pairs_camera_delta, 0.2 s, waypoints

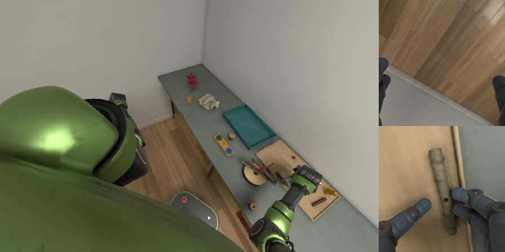R 610 339 784, -3 58 82, -93 28 -23, 26, tips 0 -22 145, 12 21 147, -12 21 147. L -485 7 943, 0 57 82, -53 70 -48, 126, tips 0 75 145, 12 -74 147, -12 -74 147. Base. Camera 876, 0 -56 -83

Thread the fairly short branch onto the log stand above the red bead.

R: position x=+7 y=+1 z=+6 rotation rx=+0.0 ry=+0.0 rz=+0.0 grip=-1 thumb thumb_x=+0 thumb_y=+0 thumb_z=+0 index index_x=+0 index_y=+0 index_z=+0 middle middle_x=+0 middle_y=+0 middle_z=+0 | L: position x=+0 y=+0 z=+0 | base forward=+0 left=+0 turn_left=+0.0
